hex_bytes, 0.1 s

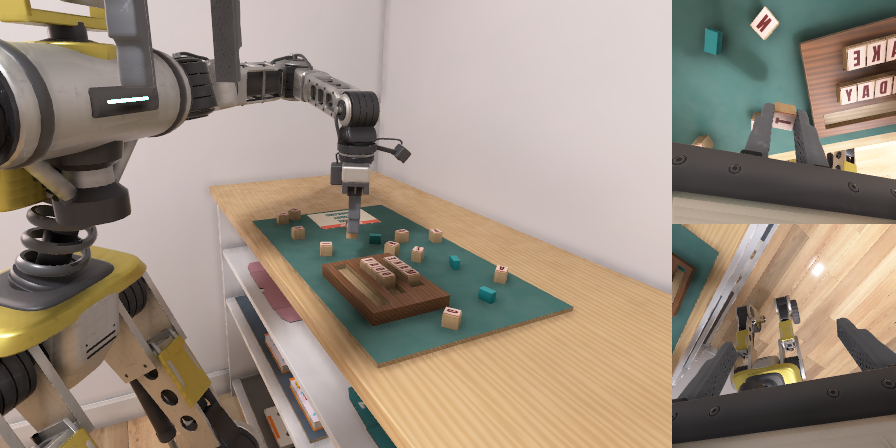R -110 4 360, 0 100 0, -26 0 -97, 110. L 38 281 798, -1 100 0, -4 0 -100, 23. Base. Camera 365, 1 33 94, 100 -2 0

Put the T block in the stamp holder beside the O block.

8008008008008008000008EB9288057EC805A60FFF800800800
